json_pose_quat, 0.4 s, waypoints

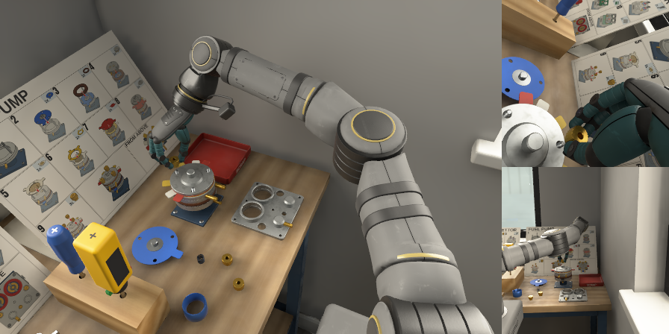R 534 -233 124, 0 1 -100, 63 77 1, 11, tips 13 27 104, 21 50 105, 6 51 105. Base. Camera 143 204 638, 33 -64 -69, -90 -43 -3
{"arm": {"position": [0.534, -0.233, 0.124], "rotation": [0.002, -0.337, -0.941, -0.005], "gripper": 0.011, "thumb": [0.013, 0.027, 0.104], "index": [0.021, 0.050, 0.105], "middle": [0.006, 0.051, 0.105]}, "base": [0.000, 0.000, 0.000]}

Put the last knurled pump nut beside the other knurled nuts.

{"arm": {"position": [0.395, -0.187, 0.119], "rotation": [0.003, -0.375, -0.927, -0.005], "gripper": 0.000, "thumb": [0.014, 0.042, 0.099], "index": [0.019, 0.042, 0.103], "middle": [0.005, 0.044, 0.102]}}
